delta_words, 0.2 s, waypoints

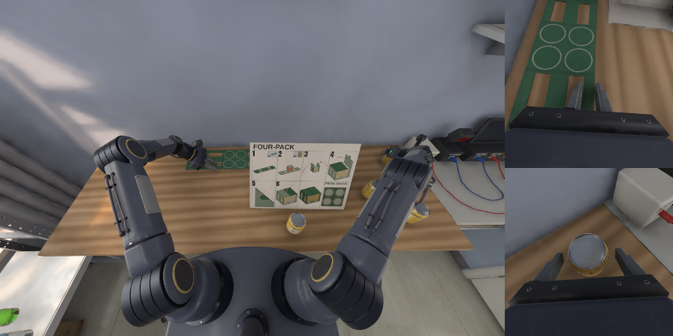R 731 658 573, 34 71 62, 88 0 -48, 95. L -198 702 541, 71 71 1, 1 0 -100, 22. Base. Head 0 53. Camera 717, 0 80 60, 100 0 0

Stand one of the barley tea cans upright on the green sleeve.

R right 0 tipaway 0 L right 1 down 2 close 9 B500500500
